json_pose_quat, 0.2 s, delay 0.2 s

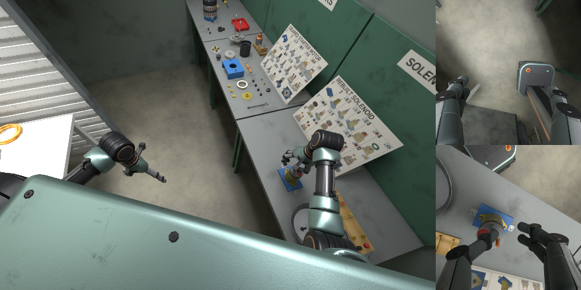R 501 -215 943, 6 11 -99, 49 86 13, 31, tips 0 -25 145, 12 23 146, -12 23 147. L 293 359 979, 0 0 -100, 0 -100 0, 126, tips 0 75 145, 12 -74 147, -12 -74 147. Base. Camera 117 18 1660, 49 12 -86, 25 -97 0
{"right": {"position": [0.501, -0.215, 0.943], "rotation": [0.016, 0.254, 0.965, 0.064], "gripper": 0.031, "thumb": [0.000, -0.025, 0.145], "index": [0.012, 0.023, 0.146], "middle": [-0.012, 0.023, 0.147]}, "left": {"position": [0.293, 0.359, 0.979], "rotation": [0.001, -1.000, -0.001, -0.001], "gripper": 0.126, "thumb": [0.000, 0.075, 0.145], "index": [0.012, -0.074, 0.147], "middle": [-0.012, -0.074, 0.147]}, "base": [0.000, 0.000, 0.000]}

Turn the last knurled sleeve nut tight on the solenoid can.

{"right": {"position": [0.482, -0.214, 0.944], "rotation": [-0.014, -0.196, 0.978, 0.064], "thumb": [0.000, -0.025, 0.146]}}
